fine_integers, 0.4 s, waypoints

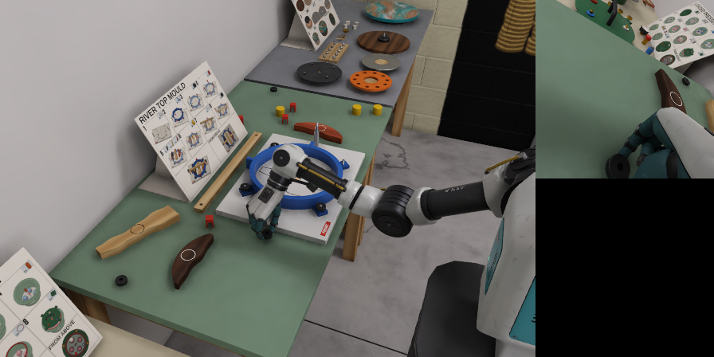R 591 -241 23, 0 0 -100, 40 92 0, 13, tips 16 26 124, 15 64 125, 7 44 71, -9 40 63, -21 39 57. Base. Camera 203 648 970, 31 -72 -61, -92 -39 -1
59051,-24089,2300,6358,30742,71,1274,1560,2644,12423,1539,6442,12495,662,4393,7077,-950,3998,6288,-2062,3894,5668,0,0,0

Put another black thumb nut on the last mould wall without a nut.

58955,-24469,11434,6760,30644,72,0,1656,4221,12038,1754,5041,12114,668,4402,6572,-943,4001,5806,-2053,3974,5295,9,12,-3
